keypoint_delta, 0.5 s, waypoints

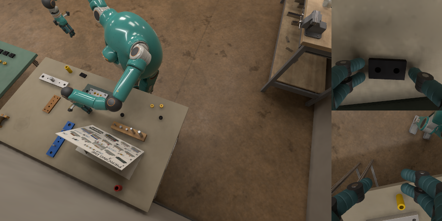R -741 914 1034, 0 100 0, 84 0 -53, 40, tips 0 -29 145, 12 28 146, -12 28 146. L -609 1112 508, 0 100 0, -84 0 54, 61, tips 0 40 145, 12 -39 146, -12 -39 147. Base. Camera 1983, -2 92 40, 100 2 0

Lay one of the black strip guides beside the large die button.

R500500500496500502504500497t500500500i500500500m500500500 L500501500512499492488499508t500492500i500508500m500508500 B500500500
